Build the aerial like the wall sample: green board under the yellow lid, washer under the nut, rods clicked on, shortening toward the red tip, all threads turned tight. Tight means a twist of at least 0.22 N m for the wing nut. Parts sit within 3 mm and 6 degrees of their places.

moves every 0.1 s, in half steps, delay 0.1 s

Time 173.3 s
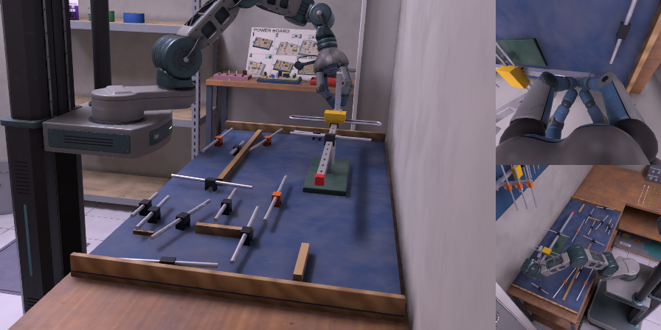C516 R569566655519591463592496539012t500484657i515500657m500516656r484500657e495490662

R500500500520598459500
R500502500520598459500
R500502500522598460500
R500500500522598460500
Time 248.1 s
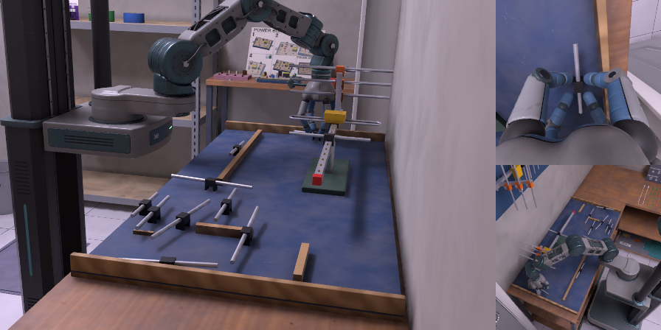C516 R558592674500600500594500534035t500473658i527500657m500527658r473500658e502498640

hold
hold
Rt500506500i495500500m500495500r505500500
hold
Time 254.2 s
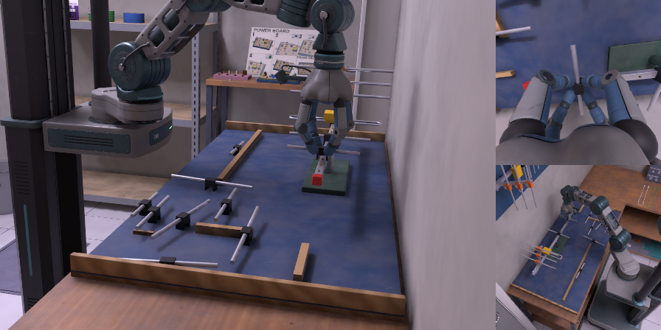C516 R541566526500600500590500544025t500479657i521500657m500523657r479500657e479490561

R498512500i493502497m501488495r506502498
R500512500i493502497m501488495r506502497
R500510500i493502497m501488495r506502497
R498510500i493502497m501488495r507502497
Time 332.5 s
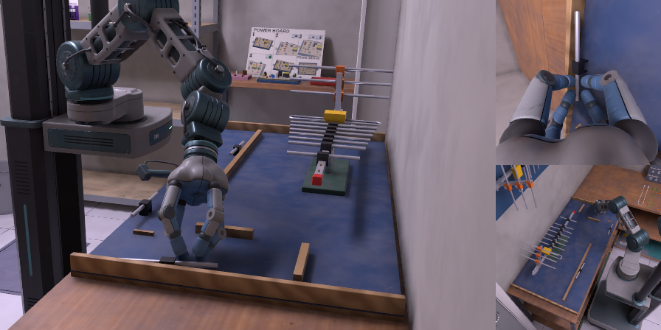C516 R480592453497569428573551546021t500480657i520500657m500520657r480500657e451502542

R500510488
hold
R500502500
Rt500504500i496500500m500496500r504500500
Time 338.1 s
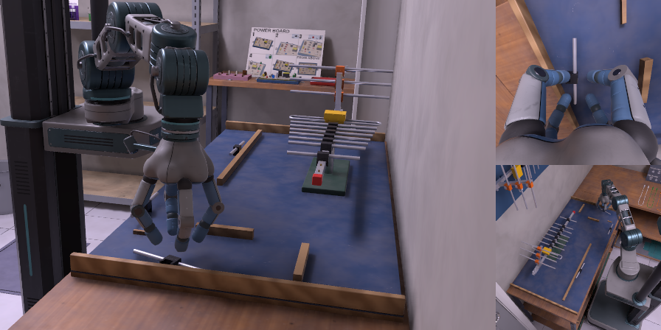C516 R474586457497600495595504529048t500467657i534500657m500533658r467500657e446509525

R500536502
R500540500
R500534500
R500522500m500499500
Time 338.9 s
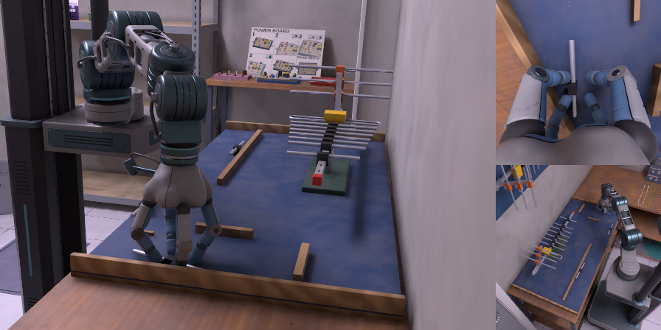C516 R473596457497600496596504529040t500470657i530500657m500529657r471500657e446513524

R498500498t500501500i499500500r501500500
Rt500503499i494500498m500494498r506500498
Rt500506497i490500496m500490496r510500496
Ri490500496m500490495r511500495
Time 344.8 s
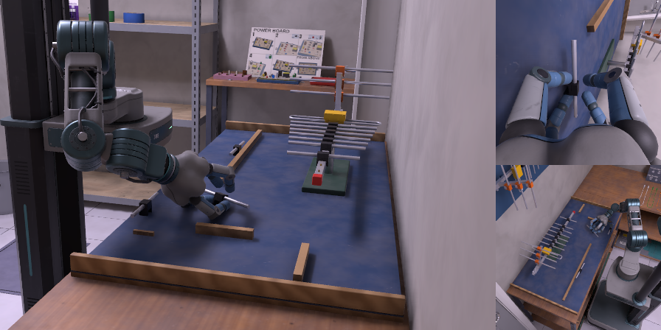C516 R488593525560550563575439477033t500471657i525500656m500523655r471500657e423518517

R490496490
R485496485i503500501m500504501r499500500
R483490482498500502500i503500501m500504501r499500500
R483484482497500504500i503500501m500505501
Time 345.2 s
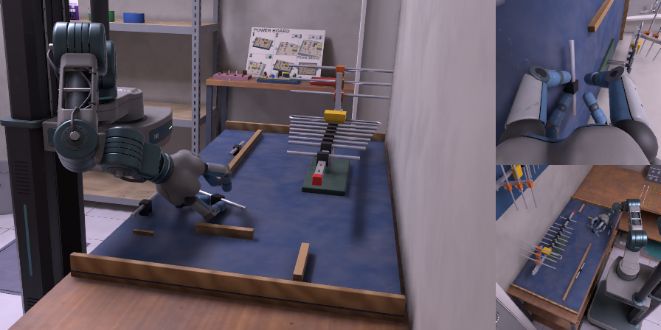C516 R485591521559550563576439477040t500469657i529500656m500527656r469500657e421519517

R486472487493500507500i503500500m500504501r499500500
R493464493490500510500t500499500i503500500m500504501
R496474497493500507500
R500490500i501500501
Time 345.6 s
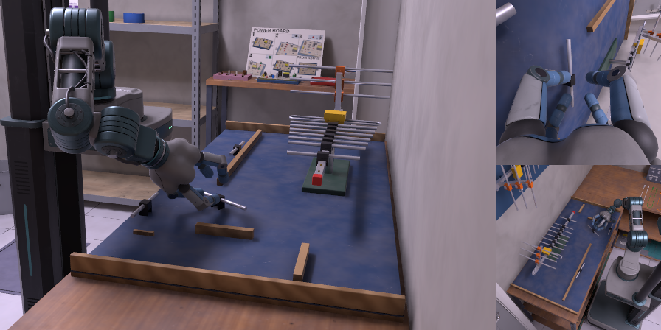C516 R483585519557557560579442480045t500468657i532500657m500531657r468500657e420511519

hold
hold
R504498503487500514500t500504500i496500500m500496500r504500500
R507496505474500525500
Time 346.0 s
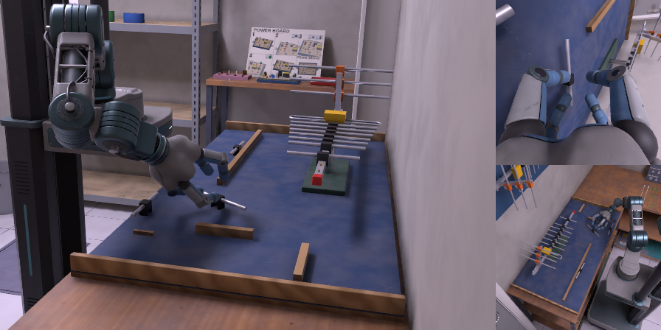C516 R483586519556558559579442481045t500468657i532500658m500532657r468500657e420511519

R508494512467500530500t500501500i499500500m500499500r501500500e515416566
R508494510467500532500t500502500i495500499m500496499r504500499e516426573
R507494507467500532500t500499500i499500500m500501500r499500500
R508496510467500532500t500502499i496500498m500497499r504500499
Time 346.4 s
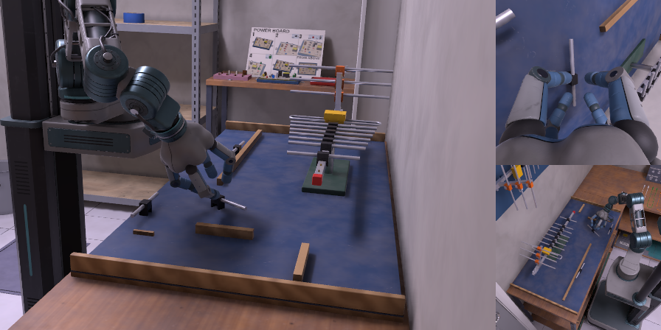C516 R485585521539583541592460493038t500471657i527500657m500528657r472500657e424492535

R510496510465498532500t500502499i497500499m500497499
R510496510467498532500i497500499
R512498511467500530500
R512502513467500530500
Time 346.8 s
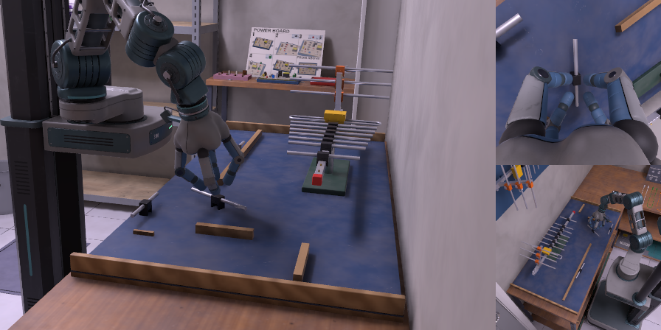C516 R486585522521595523598478500034t500473656i524500656m500526656r475500656e429485546

R512504513467500530500t500497501i503500501m500504501r497500501
R514504513470500529500t500500501i499500500m500499500r502500500
R509504508482500519500t500501500
hold
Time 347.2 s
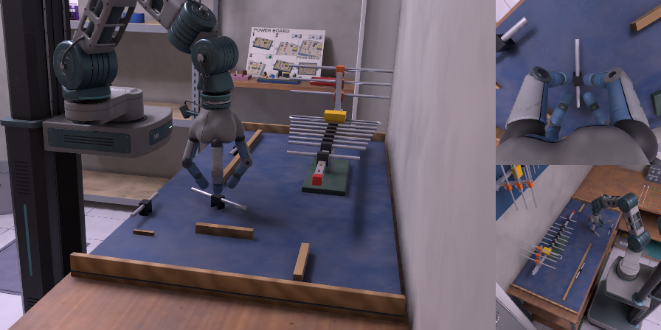C516 R488586524501600501600499503034t500473657i524500656m500525656r476500656e438481558

Rt500499500i504500501m500502501r496500501
R502500500t500499501m500503502
Rr496500501
hold
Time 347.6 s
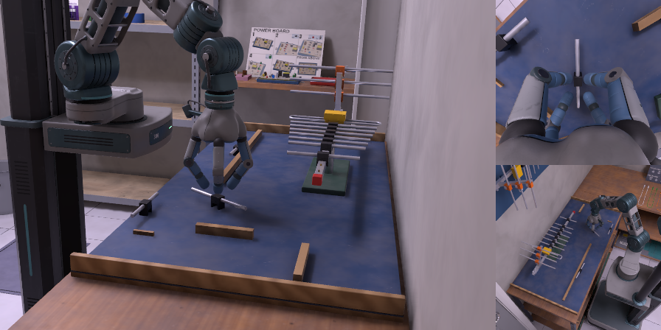C516 R488586524500600501600500503036t500472657i527500657m500527657r473500657e438481558

R500504500498500500500
R500512500498498500500
R500520500
R500528500
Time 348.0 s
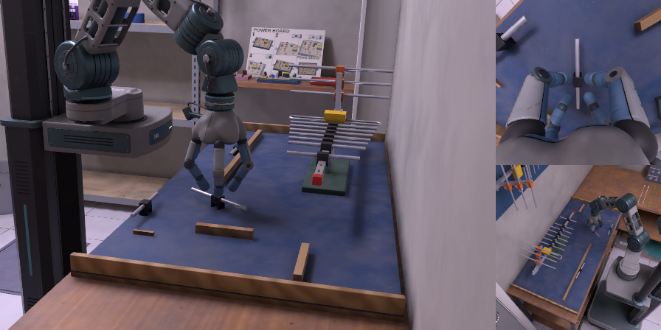C516 R488588524500600500600500504037t500472657i528500657m500528658r472500657e439481558

R500526500
R500520500
R500510500
hold
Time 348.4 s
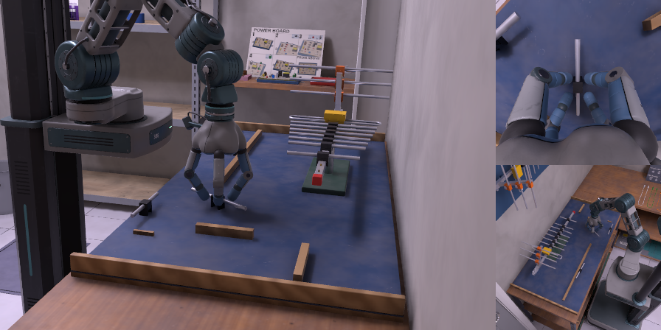C516 R488593524500600500600500504037t500472657i528500657m500528658r472500657e441483556

hold
Rt500505500i496500501m500494500r504500500
hold
Rt500505500i496500500m500494500r504500500
Rt500505500i494500500m500494500r504500500
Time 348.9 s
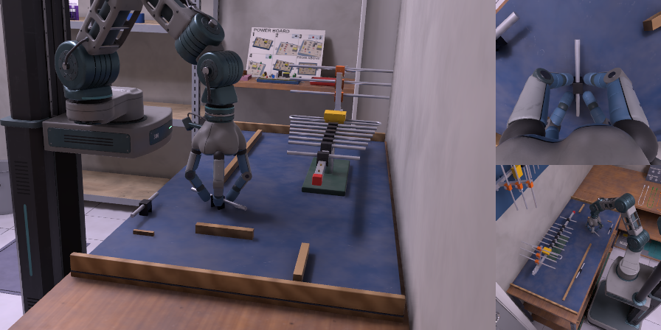C516 R488593524500600500600500504029t500476658i525500658m500524658r475500657e441483556

Rt500501500m500499500r504500501
Ri498500500r499500500
Rt500504498i496500498m500493497r504500498
Rt500508496i491500495m500488494r509500495
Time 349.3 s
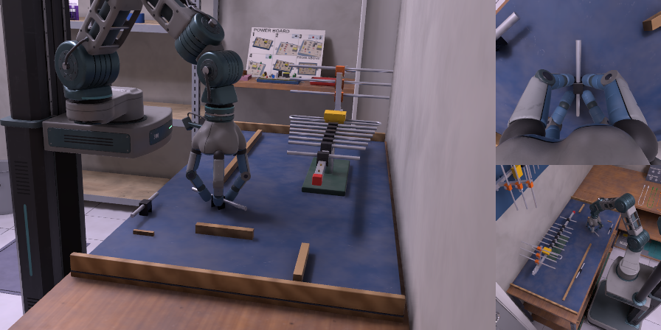C516 R488593524500600500600500504026t500477658i522500658m500522658r476500658e441483556

Rt500507497m500489495
hold
hold
R502492500
R504480501500498500500m500489495r509500496
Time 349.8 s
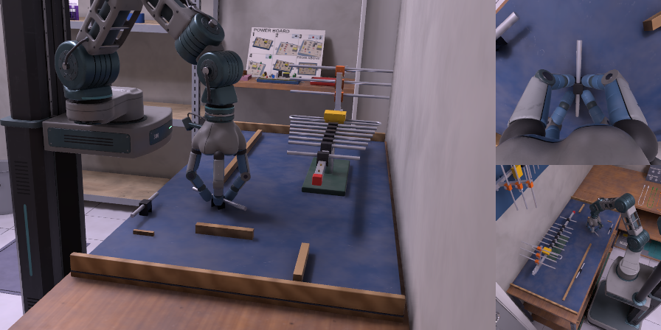C516 R488593524500600500600500504024t500478657i521500657m500521658r477500657e441483556

R516462503500494500500t500507497
R529444508500490500500i491500496
R546424513500484502500r510500496
R562410518500480502500t500508497i490500495m500487494r511500495e513494519
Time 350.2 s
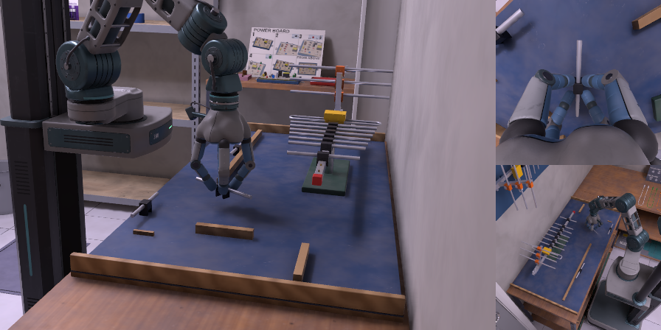C516 R491585525500600500600500508024t500478657i521500657m500521658r477500657e440481558

R575408523500478500500i489500495r512500495
R582412529500476500500
R593426533500474500500
R603444537500472500500
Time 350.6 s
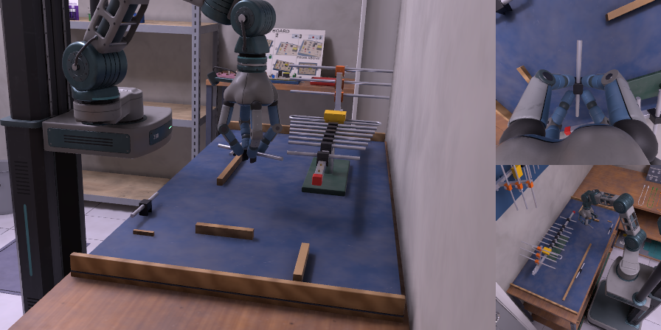C516 R506566529500600500597500523024t500478657i521500657m500521658r478500657e445479562

R612472531500470500500
R618494522500470500500
R610514512500472502500
R593522504500476500500
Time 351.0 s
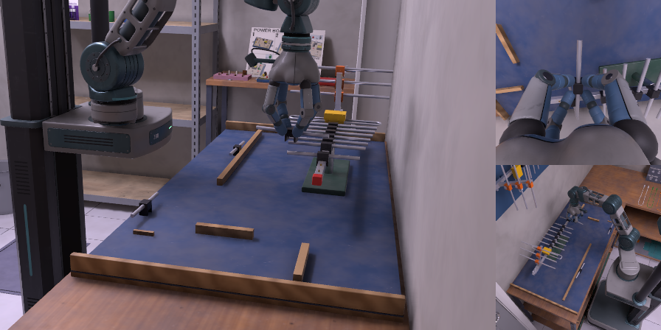C516 R532559536500600500589500546024t500478657i521500657m500521658r478500657e468487564

R563522500500484498500
R535520499498490498500
R515512499
hold
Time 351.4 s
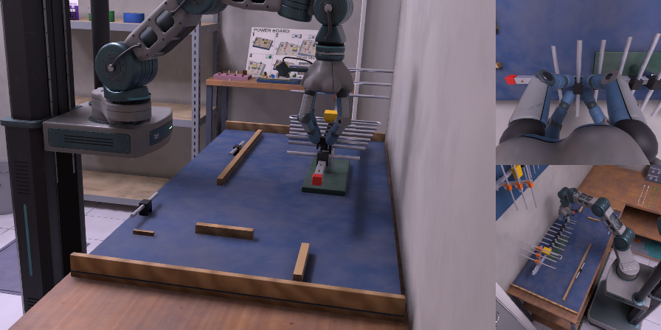C516 R543563536500600500584500555024t500478657i521500657m500521658r478500657e477492563

hold
hold
hold
R500504502
R500508502500498500500
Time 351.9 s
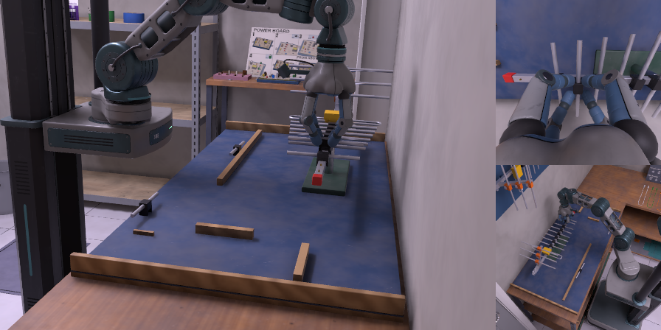C516 R544563536500600500583500555024t500478657i521500657m500521658r478500657e477492563

R500510500
R500512500
R500512500
R500510500
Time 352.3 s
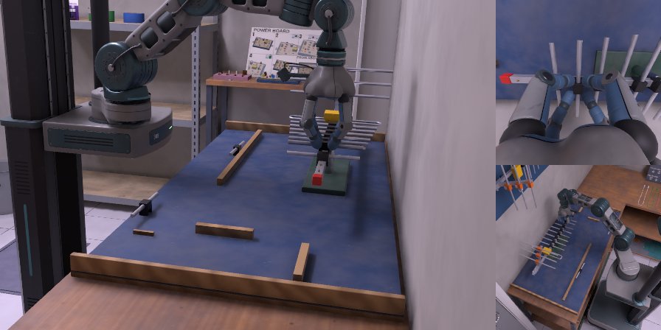C516 R544566536500600500583500556024t500478657i521500657m500521658r478500657e477493563

R500510500
R500512500
R500512500
R500512500
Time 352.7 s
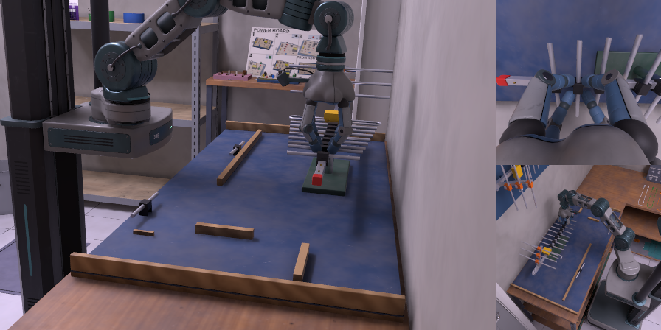C516 R544568536500600500583500556023t500478657i521500657m500521657r478500657e477493563

R500514500
R500520500
R500524500m499487495e501516494
R500526500m499488495e499514496
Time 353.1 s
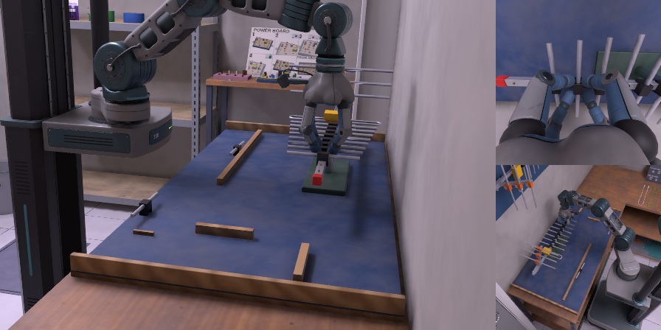C516 R544568536501600499583500556023t500479657i521500657m500521657r478500657e477493563

Ri489500495m500487494
hold
hold
R500508500t500506498i493500497m500492497r508500497
R500502500t500501499i498500499m500498499r502500499
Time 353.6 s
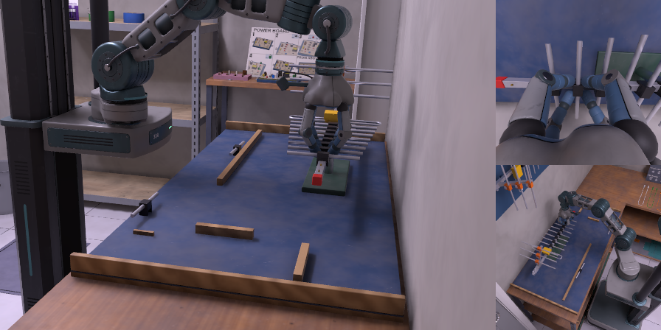C516 R544570536501600499583500556023t500479657i520500656m500520657r477500657e477494563

R500500500t500498500i502500500m500502500r499500500
Rt500496500i504500500m500503500r497500500
Rt500493500i507500500m500508500r494500500
Rt500491500i509500501m500511500r490500500
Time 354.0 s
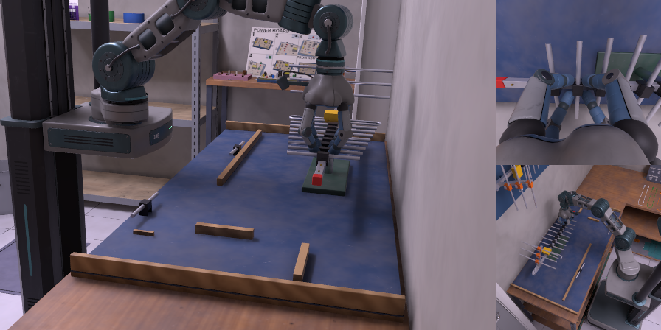C516 R544569536500600500583500556028t500476657i523500656m500523657r475500657e477494563

Rt500494500m500508500r494500500
Rm500504500r498500500
R502498500
R500488500i501500500
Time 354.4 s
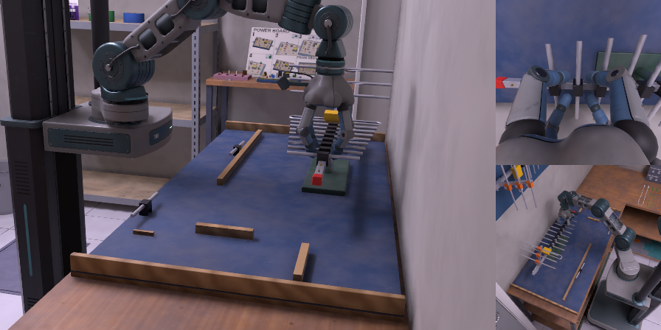C516 R544569536500600500583500556045t500468657i531500657m500532657r468500657e477494563

R498474502t500498500i503500500m500502500r498500500
R489464512r498500500
R478460528t500499500
R459462553500502500500
